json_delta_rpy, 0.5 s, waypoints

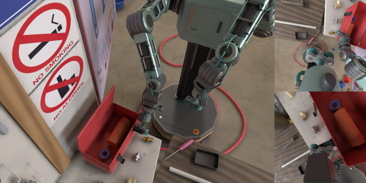R 674 -103 102, 66 0 -75, -22 -96 -19, 40. L 584 82 342, 12 -12 -99, -4 -99 12, 40. Camera 1156 113 1164, -52 -26 -81, -44 90 0

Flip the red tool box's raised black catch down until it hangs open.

{"right": {"position": {"x": -1.9, "y": 4.4, "z": -28.1}, "rotation": {"roll": -0.1, "pitch": 0.0, "yaw": 0.1}}, "left": {"position": {"x": 0.0, "y": 0.7, "z": 0.0}}}
